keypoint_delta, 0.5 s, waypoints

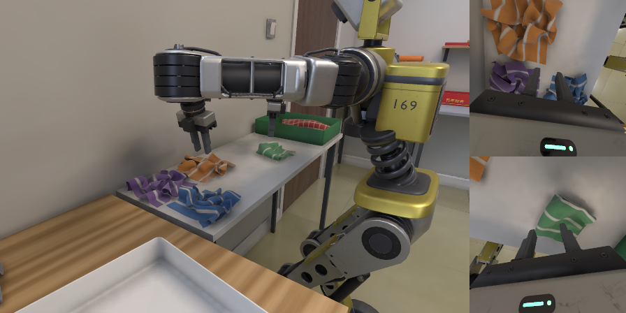R 144 308 1089, -6 100 0, 12 1 99, 47. L -96 289 834, 14 97 19, 81 0 -58, 31. Base. Camera 413, 0 35 94, 100 -1 0

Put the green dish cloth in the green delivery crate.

R489516492478501516546500488 L500500500504500497496500503
